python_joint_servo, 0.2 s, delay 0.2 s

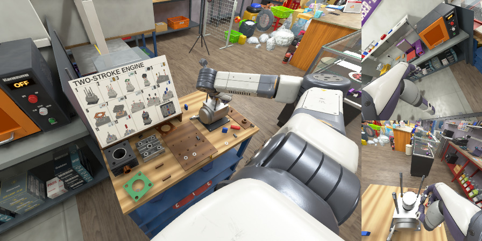R joints 8 81 -21 107 39 -99 149, 419 -602 192, 34 -21 -92, -51 -86 1, 0, tips 19 37 102, 22 56 105, 7 44 66, -10 42 59, -22 41 54. L joints -7 89 55 110 93 -100 19, 390 472 514, 0 0 -100, -100 0 0, 96, tips 15 12 123, 21 -106 124, 4 -106 125, -13 -107 122, -28 -104 102. Torso joints 774. Base. Head -44 47. Camera 102 -50 686, 49 -48 -73, -70 -72 0
right.servo_j([0.146, 1.417, -0.372, 1.870, 0.673, -1.723, 2.606])
right.gripper.move(0.000)
right.move_thumb(0.019, 0.037, 0.102)
right.move_index(0.022, 0.056, 0.105)
right.move_middle(0.007, 0.044, 0.066)
right.move_ring(-0.010, 0.042, 0.059)
right.move_little(-0.022, 0.041, 0.054)
left.servo_j([-0.122, 1.545, 0.954, 1.918, 1.617, -1.752, 0.330])
left.gripper.move(0.096)
left.move_thumb(0.015, 0.012, 0.123)
left.move_index(0.021, -0.106, 0.124)
left.move_middle(0.004, -0.106, 0.125)
left.move_ring(-0.013, -0.107, 0.122)
left.move_little(-0.028, -0.104, 0.102)
torso.move(0.774)
base.move(0.000, 0.000, 0.000)
head.move(-0.770, 0.819)

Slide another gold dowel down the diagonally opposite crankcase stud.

right.servo_j([0.138, 1.322, -0.424, 1.804, 0.590, -1.682, 2.603])
right.move_thumb(0.020, 0.049, 0.099)
right.move_index(0.021, 0.042, 0.100)
right.move_little(-0.021, 0.041, 0.054)
left.servo_j([-0.124, 1.553, 0.951, 1.913, 1.620, -1.747, 0.332])
torso.move(0.773)
